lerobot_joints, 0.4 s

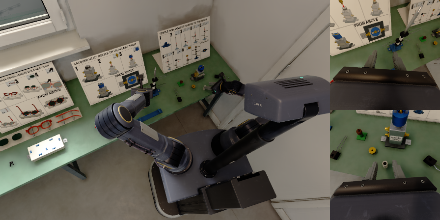R joints 73 78 63 111 59 -30 22, 518 -250 791, 60 34 -72, 50 -87 0, 40. L joints 50 22 46 131 57 -17 87, 468 234 965, 66 -14 -74, -21 -98 0, 42. Torso joints 534. Base. Camera -127 377 1949, 40 -22 -89, -26 -96 11
{"right_j1.pos": 72.9, "right_j2.pos": 77.8, "right_j3.pos": 62.8, "right_j4.pos": 110.7, "right_j5.pos": 59.3, "right_j6.pos": -30.3, "right_j7.pos": 21.9, "right_grip.pos": 36, "left_j1.pos": 50.2, "left_j2.pos": 21.6, "left_j3.pos": 46.4, "left_j4.pos": 130.8, "left_j5.pos": 56.8, "left_j6.pos": -17.5, "left_j7.pos": 87.3, "left_grip.pos": 39, "t1.pos": 534.4, "forward.pos": 0.0, "left.pos": 0.0, "turn_left.pos": 0.0}

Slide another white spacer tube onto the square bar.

{"right_j1.pos": 71.9, "right_j2.pos": 79.1, "right_j3.pos": 62.2, "right_j4.pos": 109.3, "right_j5.pos": 58.3, "right_j6.pos": -30.3, "right_j7.pos": 22.0, "right_grip.pos": 36, "left_j1.pos": 50.1, "left_j2.pos": 21.6, "left_j3.pos": 46.3, "left_j4.pos": 130.8, "left_j5.pos": 56.9, "left_j6.pos": -17.5, "left_j7.pos": 87.2, "left_grip.pos": 39, "t1.pos": 534.3, "forward.pos": 0.0, "left.pos": -0.2, "turn_left.pos": 0.0}
